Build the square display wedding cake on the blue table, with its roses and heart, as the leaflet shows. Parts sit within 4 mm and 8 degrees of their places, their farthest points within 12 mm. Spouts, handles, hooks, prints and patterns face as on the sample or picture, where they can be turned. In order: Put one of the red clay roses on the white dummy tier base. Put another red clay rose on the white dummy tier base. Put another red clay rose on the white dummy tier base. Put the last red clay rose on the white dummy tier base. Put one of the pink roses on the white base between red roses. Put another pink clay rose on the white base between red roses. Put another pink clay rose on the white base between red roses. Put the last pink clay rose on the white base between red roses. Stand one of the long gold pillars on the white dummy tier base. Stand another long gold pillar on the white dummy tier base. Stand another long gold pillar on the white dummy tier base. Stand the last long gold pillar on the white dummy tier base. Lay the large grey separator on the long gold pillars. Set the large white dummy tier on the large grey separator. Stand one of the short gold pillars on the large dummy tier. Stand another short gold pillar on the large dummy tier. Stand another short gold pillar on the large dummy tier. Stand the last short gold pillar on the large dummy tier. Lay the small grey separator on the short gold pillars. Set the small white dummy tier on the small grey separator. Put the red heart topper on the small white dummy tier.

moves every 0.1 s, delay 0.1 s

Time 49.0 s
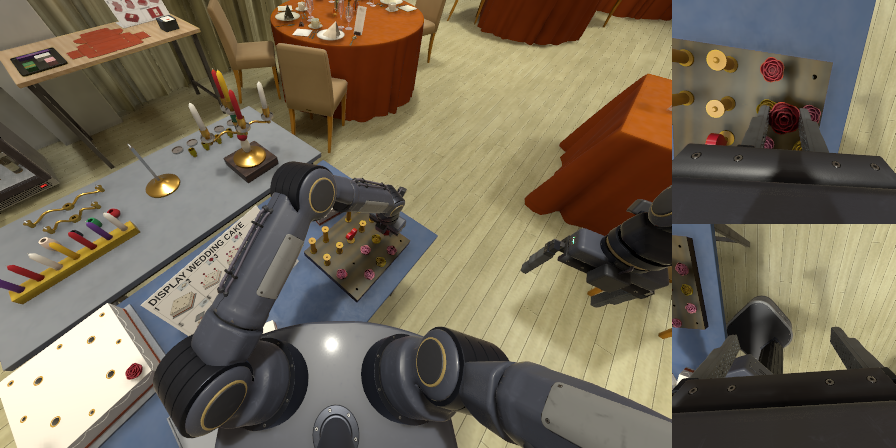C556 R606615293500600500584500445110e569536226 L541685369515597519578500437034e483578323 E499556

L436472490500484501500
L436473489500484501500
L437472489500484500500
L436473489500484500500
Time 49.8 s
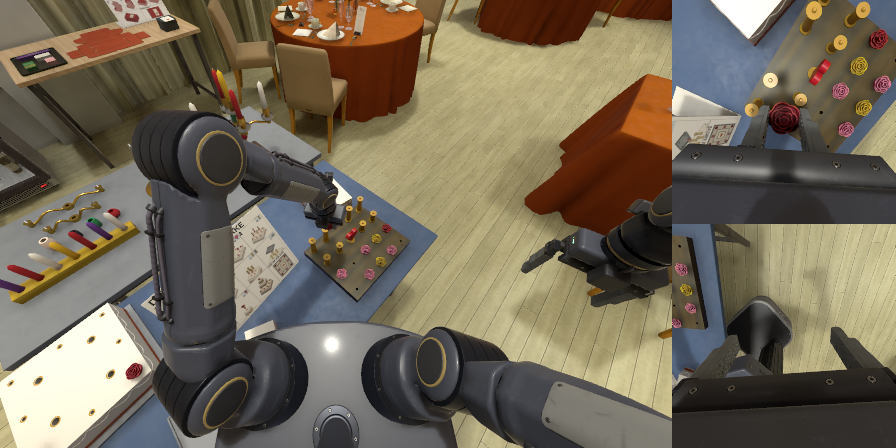C556 R606615293500600500584500445110e569536227 L489663360505597524598500478034e455546306 E499556

L439473485500485500500
L438473484500484501500
L439473484500484501500
L439473483500484500500
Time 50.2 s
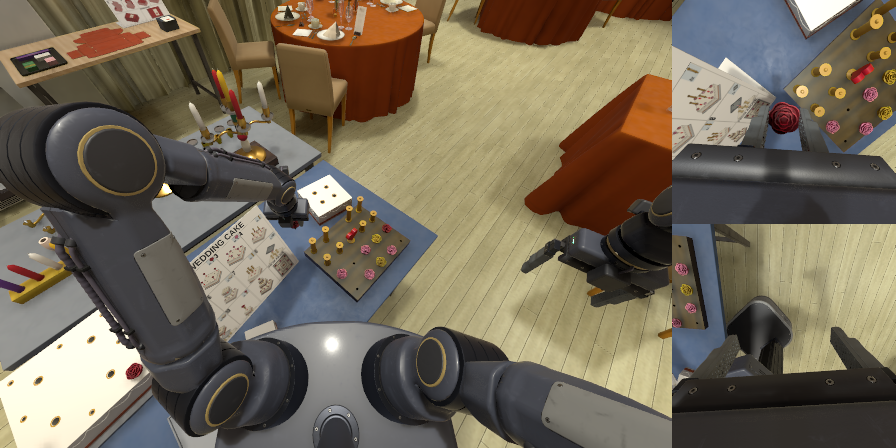C556 R606615293500600500584500445110e569536227 L464652354500597525600500500034e440537292 E499556

L438474482500484500500
L436477481499484500500
L437482480499484501500
L435487479500483501500
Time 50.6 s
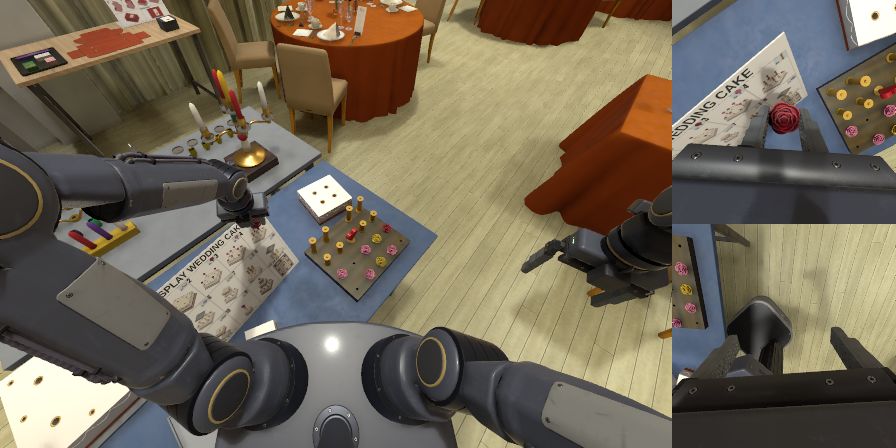C556 R606615293500600500584500445110e570536227 L439641347495597524597499523034e428533276 E499556

L435492478500483501500
L434497477500483500500
L434501476500483500500
L435506475500483501500
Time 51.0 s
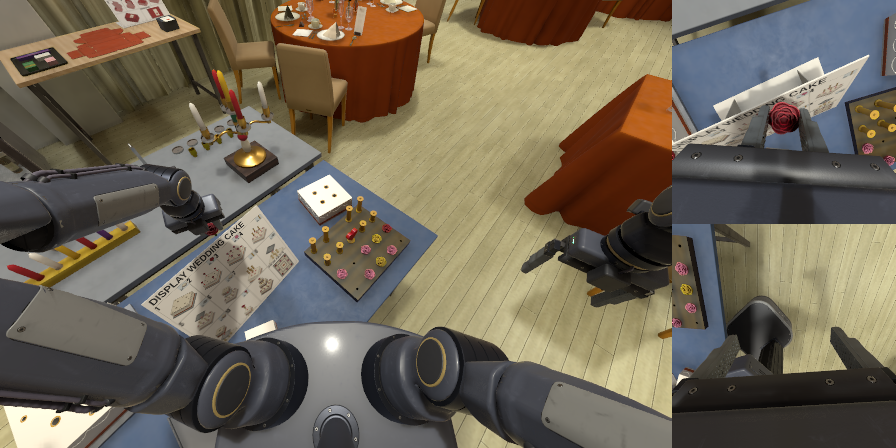C556 R606615293500600500584500445110e570536227 L412638338490597522589499545034e421533264 E499556

L437511476500483501500
L439518476500483501500
L441523476500484500500
L443527475500485500500
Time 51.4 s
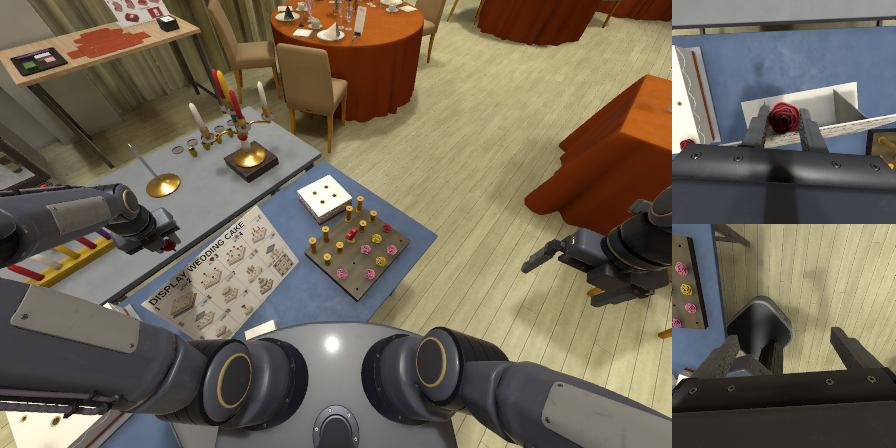C556 R606615293500600500584500445110e570536227 L386642328484597519576500566034e419534264 E499556

L444529475500485501500
L444530474500485501500
L445530474500485501500
L446530474500485500500
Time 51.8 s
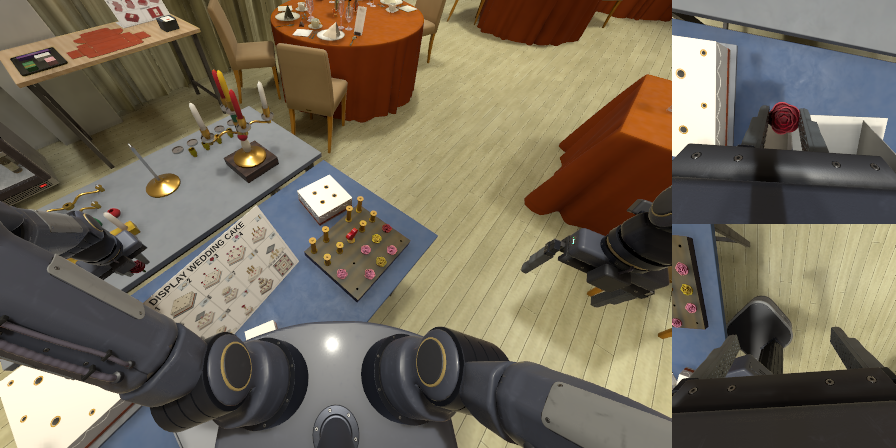C556 R606615293500600500584500445110e570536227 L362654317481597514559500580034e413539275 E499556

L446530473500485500500
L447529473500485501500
L449528473500486501500
L456524476500491501500
